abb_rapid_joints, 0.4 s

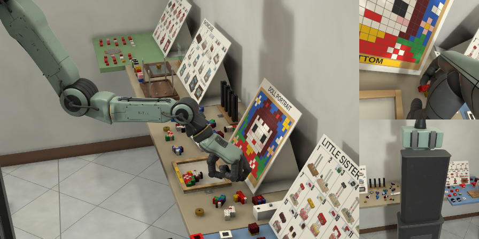R joints 25 24 69 -5 -56 7, 689 -277 40, 0 -2 -100, 86 -51 2, 20, tips 23 29 128, 22 84 131, 8 52 89, -13 48 80. Torso joints 708. Base. Camera 364 -1698 940, 12 90 -43, 99 -15 -5
MoveAbsJ [24.7,23.8,69.4,-5.3,-55.6,7.0], vmax, fine, tool0;
g_MoveTo 19.6;
Set_thumb [22.5,29.1,128.5];
Set_index [22.5,83.6,130.9];
Set_middle [8.1,52.0,89.1];
Set_ring [-13.5,48.3,79.8];
Set_torso [708.0];
Set_base [0.0,0.0,0.0];

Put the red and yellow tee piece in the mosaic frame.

MoveAbsJ [21.6,29.6,60.6,-25.5,-61.1,43.1], vmax, fine, tool0;
g_MoveTo 19.9;
Set_thumb [22.6,29.1,128.4];
Set_index [22.4,83.1,130.8];
Set_middle [8.1,52.0,89.2];
Set_ring [-13.5,48.1,79.0];
